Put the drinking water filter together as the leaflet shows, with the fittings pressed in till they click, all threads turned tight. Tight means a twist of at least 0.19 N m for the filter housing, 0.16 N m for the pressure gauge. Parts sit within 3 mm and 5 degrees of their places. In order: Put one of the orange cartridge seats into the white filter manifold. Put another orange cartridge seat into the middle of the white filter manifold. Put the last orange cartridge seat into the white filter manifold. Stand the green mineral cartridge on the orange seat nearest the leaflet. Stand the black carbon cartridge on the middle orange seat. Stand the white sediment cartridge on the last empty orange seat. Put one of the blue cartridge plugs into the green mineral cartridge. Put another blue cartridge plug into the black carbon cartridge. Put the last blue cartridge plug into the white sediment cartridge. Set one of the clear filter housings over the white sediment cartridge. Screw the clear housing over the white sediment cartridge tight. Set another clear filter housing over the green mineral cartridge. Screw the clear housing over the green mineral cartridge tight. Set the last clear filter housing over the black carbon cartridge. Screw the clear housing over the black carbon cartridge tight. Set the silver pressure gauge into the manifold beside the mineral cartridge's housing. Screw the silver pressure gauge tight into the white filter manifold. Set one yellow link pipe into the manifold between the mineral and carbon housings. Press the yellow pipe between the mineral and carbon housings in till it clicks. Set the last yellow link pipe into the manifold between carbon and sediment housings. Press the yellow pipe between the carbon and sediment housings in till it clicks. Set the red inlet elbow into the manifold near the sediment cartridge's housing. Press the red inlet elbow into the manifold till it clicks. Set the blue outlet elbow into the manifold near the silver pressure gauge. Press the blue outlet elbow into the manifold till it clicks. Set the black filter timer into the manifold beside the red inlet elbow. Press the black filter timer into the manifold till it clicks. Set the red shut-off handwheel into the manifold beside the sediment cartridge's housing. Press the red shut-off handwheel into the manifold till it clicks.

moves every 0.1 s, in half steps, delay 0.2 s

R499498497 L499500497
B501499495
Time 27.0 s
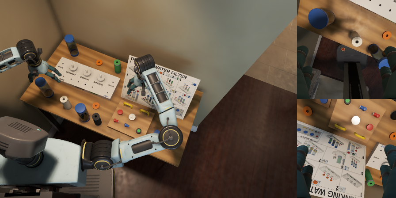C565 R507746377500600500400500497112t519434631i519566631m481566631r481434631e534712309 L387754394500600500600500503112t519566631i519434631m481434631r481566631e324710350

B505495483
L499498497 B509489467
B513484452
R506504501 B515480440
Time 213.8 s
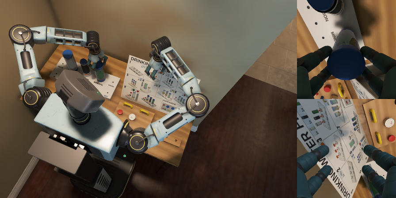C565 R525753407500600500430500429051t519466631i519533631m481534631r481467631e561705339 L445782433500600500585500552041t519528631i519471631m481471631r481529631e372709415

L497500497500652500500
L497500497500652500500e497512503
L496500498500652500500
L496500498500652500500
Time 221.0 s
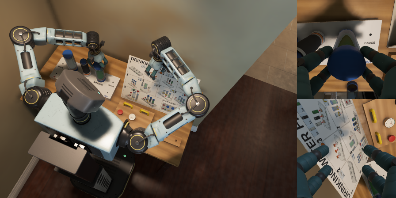C565 R525753407499600500430500429051t519466631i519533631m481534631r481467631e561705339 L445783433500600500574500433040t519528631i519472631m481471631r481529631e371711416

L496500498500656500500e499508502
L496500498500656500500
L496500498500656500500
L496500498500656500500
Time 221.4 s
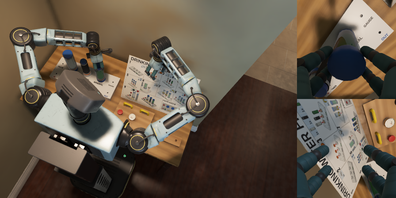C565 R525753406499600500430500429051t519466631i519533631m481534631r481467631e561705339 L445783433500600500508500400040t519528631i519472631m481471631r481529631e371713416

L496500500500648500500e499508502
L496498500500608500500
hold
hold
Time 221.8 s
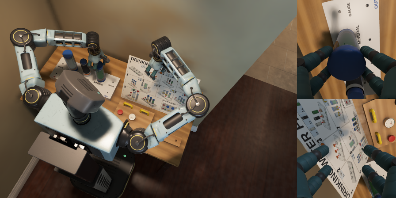C565 R525753406499600500430500429051t519466631i519533631m481534631r481467631e561705339 L445783433500600500434500425040t519528631i519471631m481471631r481529631e371715416

L496498498500510500500
Li500515496
hold
hold
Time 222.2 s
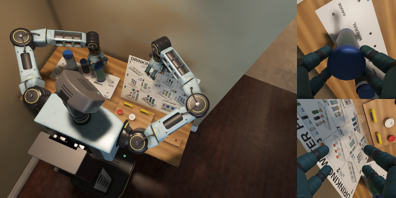C565 R525753407499600500430500429051t519466631i519533631m481534631r481467631e561705339 L445783433500600500427500432040t520527631i519471631m481472631r481529631e371715416

R513498490500504500500 Lt499496499i500508499m500506499r500493499
R532498481500510500500 L496500498500502500500t500499500i500500501m500499500r500501500
R562500468500518500500 Lt500502500i500498500m500498500r500502500
R581500459500522500500 Lt500504500i500496500m500496500r500504500
R581500459500522500500 L498500499t499510500i500492499m500491500r500509500
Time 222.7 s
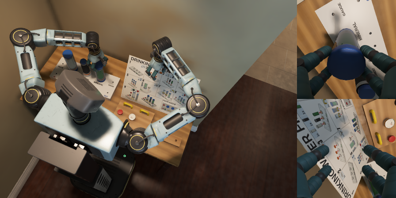C565 R530753404499600500427500432051t519466631i519533631m481534631r481467631e563706335 L445783433500600500427500432043t521528631i519469632m481470631r481530631e371715416

R567500466501518498500 L499496497t499511500i500492499m500490500r500507500
R542500479499512497500 L499478497t499507500i500495499m500494500
L502454496500496500500t499502500i500499500m500498500
R504498495 L510422482500482500500
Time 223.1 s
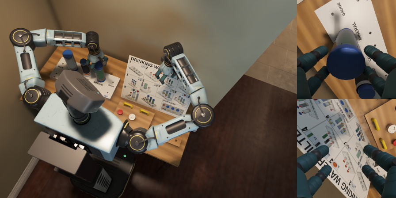C565 R540753399499600501420500440051t519466631i519533631m481534631r481467631e567708327 L445783433500600500426500433060t520538631i519462631m481462631r481537631e371715416

L520404463500462500500
L537416435500436500500e526454496
L550444415500416500500e540452498
L556472404500402500500
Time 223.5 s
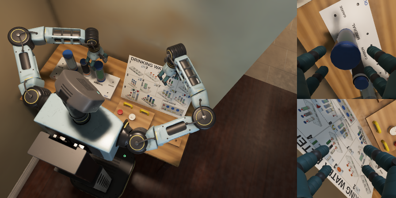C565 R542753399500600500419500441051t519466631i519533631m481534631r481467631e567708327 L447771430500600500435500424061t519539631i519462631m481461631r481538631e372709415

R501500498 L559488399500396500500
L559496397500392500500
L559500397498392499500e573458497
L560500395498392499500
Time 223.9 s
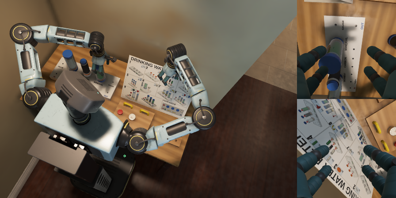C565 R542753398500600500419500441051t519466631i519533631m481534631r481467631e567709327 L457766413500600501490501400061t519539631i519462631m481461631r481538631e381702415

L560500395498394499500
L558502394499394497500
L558508396501394498500e588456473
L554532404499402497500e593466470
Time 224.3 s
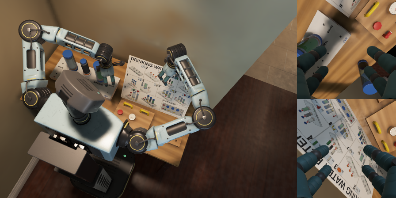C565 R542753398500600500419500441051t519466631i519533631m481534631r481467631e567709327 L467766396499600501548501412061t519539631i519462631m481461631r481538631e394695413

L547558416498414499500
L532574442498440499500
L516572468499464497500
L506550487
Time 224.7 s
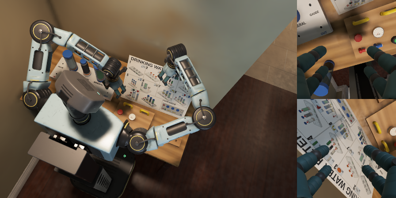C565 R542753398500600500419500441051t519466631i519533631m481534631r481467631e567709327 L474771383499600501582501442061t519539631i519462631m481461631r481538631e409691409

hold
hold
L497502497500500500500
hold
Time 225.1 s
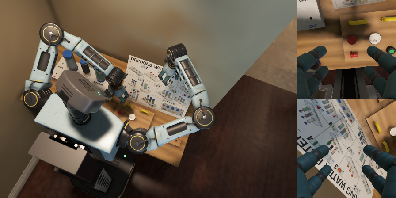C565 R542753398500600500419500441051t519466631i519533631m481534631r481467631e567709327 L476779381500600500587500452061t519539631i519462631m481461631r481538631e412692409

hold
B498503500
R496498498 B492511500
B483522501
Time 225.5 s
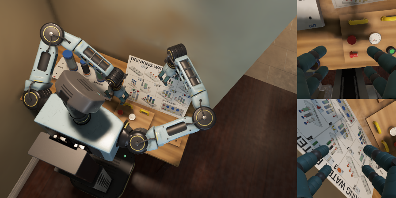C565 R542753398500600500419500441051t519466631i519533631m481534631r481467631e567709327 L476779381500600500587500452061t519539631i519462631m481461631r481538631e412692409

B475533502
B469542502
B465548502
B463550502
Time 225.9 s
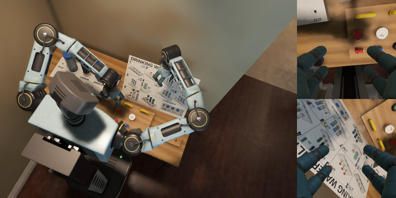C565 R526753395500600500420500441051t519466631i519533631m481534631r481467631e551708323 L460779377500600500588500452061t519539631i519462631m481461631r481538631e396692405

B464548502
B467543501
B472536501
B480527501
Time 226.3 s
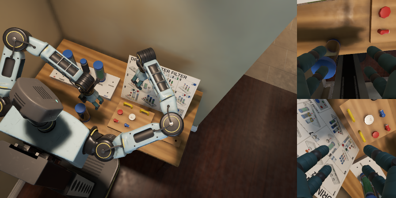C565 R504753389500600500420500440051t519466631i519533631m481534631r481467631e527709317 L437779371500600500588500452061t519539631i519462631m481461631r481538631e372692398

B489516501
hold
hold
hold
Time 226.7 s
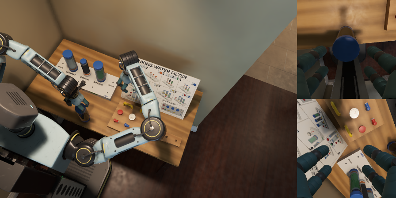C565 R491753386501600500420501440051t519466631i519533631m481534631r481467631e517709315 L424779368500600500588500453061t519539631i519462631m481461631r481538631e362692396

hold
hold
hold
hold
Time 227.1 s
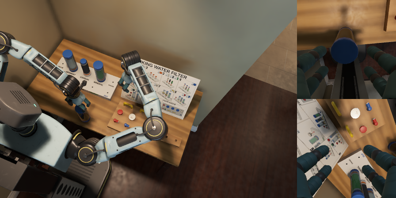C565 R493753387500600500420500440051t519466631i519533631m481534631r481467631e518709315 L426779368500600500588500452061t519539631i519462631m481461631r481538631e362692396

hold
hold
hold
hold
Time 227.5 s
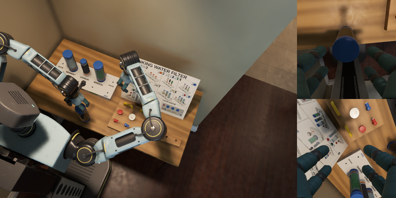C565 R492753387500600500420500440051t519466631i519533631m481534631r481467631e518709315 L426779368500600500588500452061t519539631i519462631m481461631r481538631e362692396

L494512498
L494526499
L494546498
L494556498
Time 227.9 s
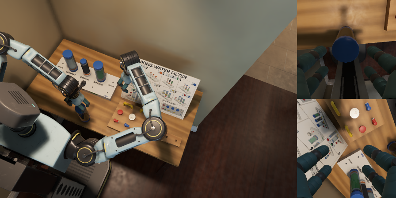C565 R492753386500600500420500440051t519466631i519533631m481534631r481467631e518709315 L426780368500600500588500452061t519539631i519462631m481461631r481538631e363693396

L494554498
L494546498
L496528498
L496516498
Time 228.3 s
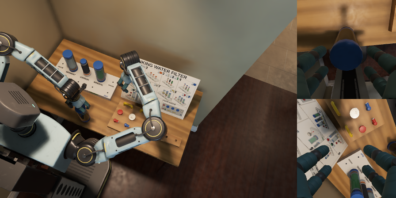C565 R492753387500600500420500440051t519466631i519533631m481534631r481467631e518709315 L425789368500600500588500452061t519539631i519462631m481461631r481538631e366696397

hold
hold
hold
Lt500495500i500505500m500505500r500495500
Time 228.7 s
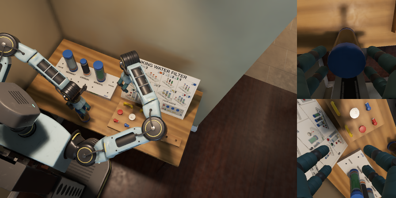C565 R492753387500600500420500440051t519466631i519533631m481534631r481467631e518709315 L425791368500600500588500452061t519539631i519462631m481461631r481538631e366697397

hold
Lt500495500i500505500m500505500r500495500
Lt500495500i500505500m500505500r500495500
Lt500495500i500505500m500505500r500495500
Lt500495500i500505500m500505500r500495500
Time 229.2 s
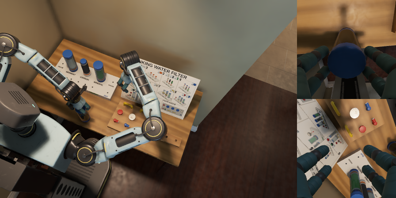C565 R492753387500600500420500440051t519466631i519533631m481534631r481467631e518709315 L425791368500600500588500452051t519533631i519466631m481466631r481533631e366697397

Lt499500500i500501500m500505500r500495500
Lt500501500m500505500r500495500
Lt500499500i500502500m500501500r500499500
L498496499t500489498i500515497m500513497r500487497
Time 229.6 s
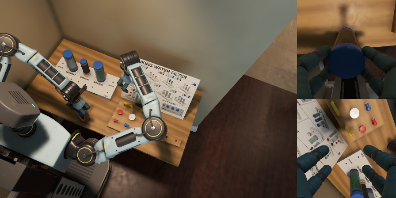C565 R492753387500600500420500440051t519466631i519533631m481534631r481467631e518709315 L425791368500600500588500452047t519532631i519468631m481471631r481529631e366697397

L498482499t500481495i500527492m500525492r500475492
L497462501500498500500t500477492i500534487m500533487r500467486
L497434507500492500500t500478493r500469487
L496416520500482500500
L495412548500458500500r500471488
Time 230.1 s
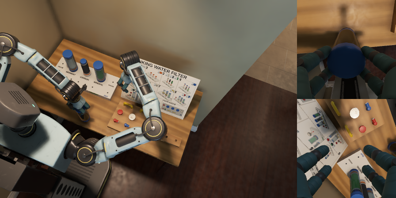C565 R492753387500600500420500440051t519466631i519533631m481534631r481467631e518709315 L425788368500600500588500453042t519528630i519470631m481473631r481525630e364695397

L494418576500434500500e444468493
L491424596500414500500
L491426607500406500500
L493428608500402500500
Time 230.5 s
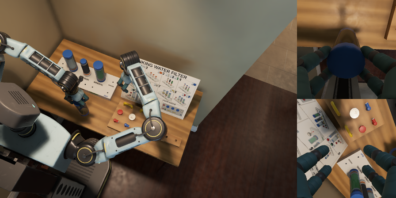C565 R492753387500600500420500440051t519466631i519533631m481534631r481467631e518709315 L425773379500600500598500482042t519528630i519470631m481473631r481525630e355690396

L492428610502402501500
L492428610502402501500
L490428609502404501500
L490430609502404501500e501484487
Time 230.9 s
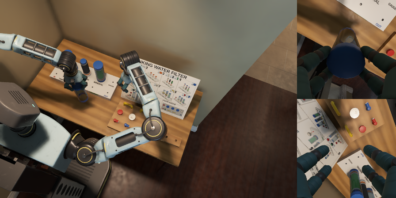C565 R492753387500600500420500440051t519466631i519533631m481534631r481467631e518709315 L424761397500600500593500536042t519528630i519470631m481473631r481525630e350687395

L490430609502402501500e512486488
L492430610502402501500e523488488
L492428610502402501500
L492428610502402501500
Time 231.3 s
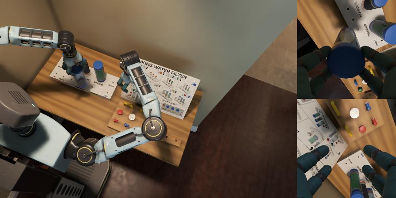C565 R492753387500600500420500440051t519466631i519533631m481534631r481467631e518709315 L423752412500600499566501575042t519528630i519470631m481473631r481525630e350685393

L492430610502404501500
L494440606502406501500e554528510
L493456597502414501500e557536514
L495488567502438501500e539536515
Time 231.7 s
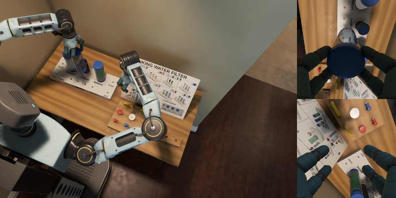C565 R492753387500600500420500440051t519466631i519533631m481534631r481467631e518708315 L422740430500600499518501598042t519528630i519470631m481473631r481525630e357686393

L495518537e519524511
L497526512e506514507
L497518503503496499500
L496506498
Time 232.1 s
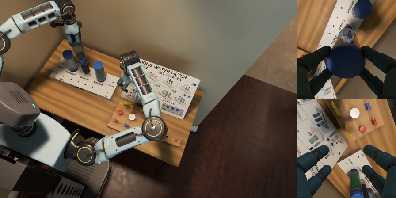C565 R492753387500600500420500440051t519466631i519533631m481534631r481467631e518708315 L422738441500600499485501599042t519528630i519470631m481473631r481525630e361690395

hold
L497498497502500501500
hold
hold
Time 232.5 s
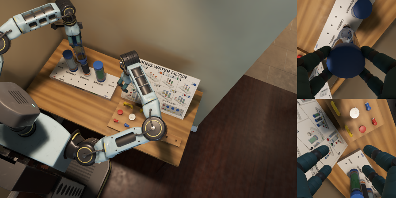C565 R492753387500600500420500440051t519466631i519533631m481534631r481467631e518708315 L422740442500600500484500599042t519528630i519470631m481473631r481525630e361690395

L500512500498500499500
L502526501
L502536501496500500500
L500540500t499480494i501534487m501531487
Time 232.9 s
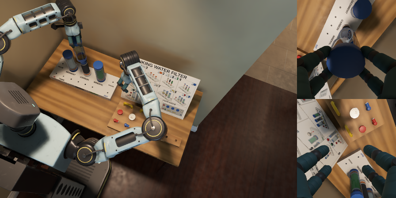C565 R492753387500600500420500440051t519466631i519533631m481534631r481467631e518708315 L422741442500600500484500599042t519528630i519470631m481473631r481525630e361691395

L498548499e495528517
L499558497e489530519
L497572497
L496582498
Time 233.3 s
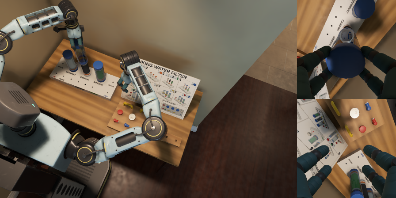C565 R492753387500600500420500440051t519466631i519533631m481534631r481467631e518708315 L422749442499600498484502599042t519528630i519470631m481473631r481525630e360694398

L496588498
L496590498
L497588497
L497586497
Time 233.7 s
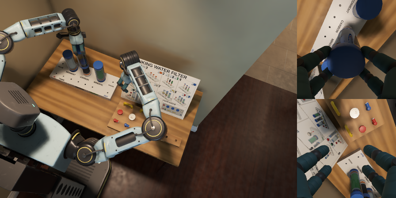C565 R492753387500600500420500440051t519466631i519533631m481534631r481467631e518708315 L422761442499600498484502599042t519528630i519470631m481473631r481525630e359699400

L497572497e497542516
L497558497
L497540497501500498500
L496530498
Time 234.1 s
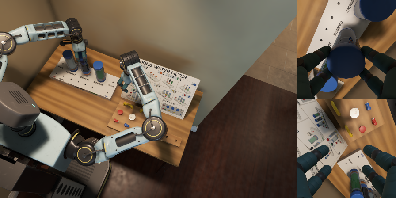C565 R492753387500600500420500440051t519466631i519533631m481534631r481467631e518709315 L422775442499600498484502599042t519528630i519470631m481473631r481525630e359705403

hold
L498508499
hold
hold
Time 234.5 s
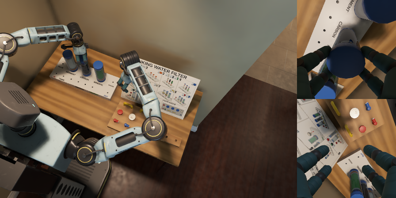C565 R492753387500600500420500440051t519466631i519533631m481534631r481467631e518709315 L422780442500600498484502599042t519528630i519470631m481473631r481525630e359707404

hold
L496500498502514501500t499484496i501528490m501526490r501476492
L497500497504532500500t499486497i501525492m501523492r501480494
L497500497504574500500t499488498i501522494m501520494r501483495
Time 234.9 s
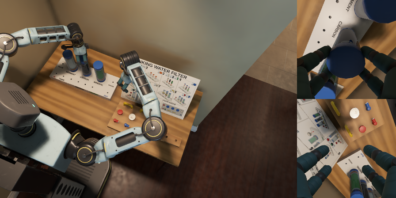C565 R492753387500600500420500440051t519466631i519533631m481534631r481467631e518709315 L422780442500600499487501599042t519528630i519470631m481473631r481526631e359707404

L496500498503612499500t499489498i501520495m501518495r501484496
L498500499500640500500t499490498i501518495m501516495r501486496
L497500501500652500500i501517495m501515496r501486496
L497500501500656500500t500491498i501516496m501514496r501487497
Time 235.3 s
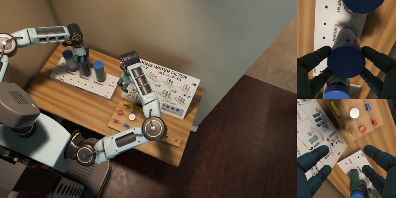C565 R492753386500600500420500440051t519466631i519533631m481534631r481467631e518709315 L422780441500600500536500593043t519529631i519470631m481473631r481526631e357708405

L497500501501658498500i501516496m501514496r501488497e495518507
L497500501501660498500i501516496m501514496r501488497
L497500503501660498500t499492499i501516496m501514496r501489497
L498500504501658498500i501515496m501514496r501489497
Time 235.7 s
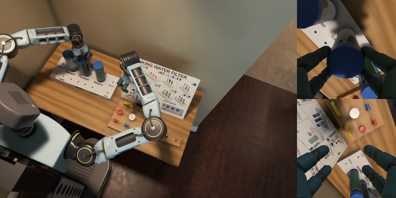C565 R492753386500600500420500440051t519466631i519533631m481534631r481467631e518709315 L422780441500600500595500533043t519528631i519469631m481472631r481526631e356711406

L498500504501658498500
L500500504500658500500e501514503
L500500504500660500500
L503500503500660500500
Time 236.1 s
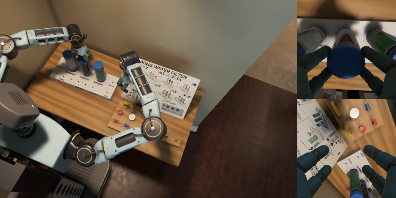C565 R492753386500600500420500440051t519466631i519533631m481534631r481467631e518709315 L422780441500600500585500448043t518529631i519470631m481472631r481527631e355714406

L503500503501658498500t500492498i501514497m501513497r501488497
L503500503501658498500
L504500502501658498500e506508502
L504500500500660500500
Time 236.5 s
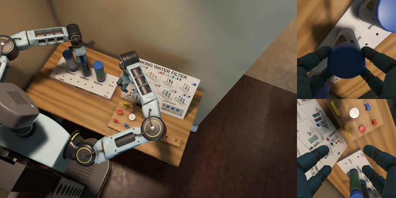C565 R492753387500600500420500440051t519466631i519533631m481534631r481467631e518709315 L421780442500600500513500401043t519530631i519470631m481473630r481527631e354716407

L504500500500652500500
L505500498500610500500i501513497m501511497r501487497
L505500498501562498500
L503500497
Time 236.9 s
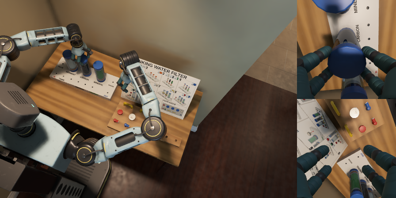C565 R492753387500600500420500440051t519466631i519533631m481534631r481467631e518709315 L422781442500600500436500423043t519530631i519471631m481473630r481528631e354717407

hold
hold
L503500497500500500500
Li501512498m501510498r501487497
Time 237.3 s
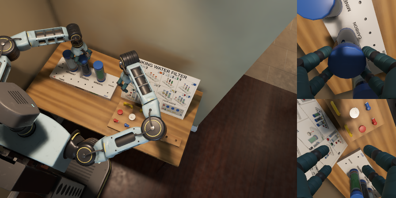C565 R492753387500600500420500440051t519466631i519533631m481534631r481467631e518709315 L422781442500600500428500430043t519530631i519471630m481473630r481528631e354718407

Li501512498m501510498r501487497
Li501512498m501510498r501487497
L502500496t500495500i500506499m500505499r500493499
L499500497500498500500t500501500i500500499m500501500r500501500
L498500499500494500500t500502500i500498500m500498500r500502500
L496500498500492500500t500504500i500496500m500496500r500504500
L497500497501466498500t500504500i500495500m500495500r500504500
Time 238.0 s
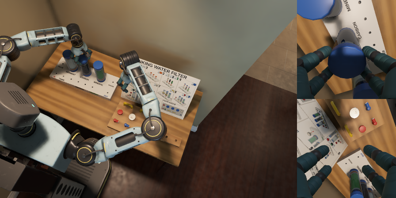C565 R492753387500600500420500440051t519466631i519533631m481534631r481467631e518709315 L422781442500600500429500430046t519532631i519470630m481472631r481529631e354718407

L497500497501424498500i500496500
L497500497500384500500t500501500i500498500m500496500r500504500
L498498499500360500500m500497500
L498498499500350500500i500499500m500497500e508488497
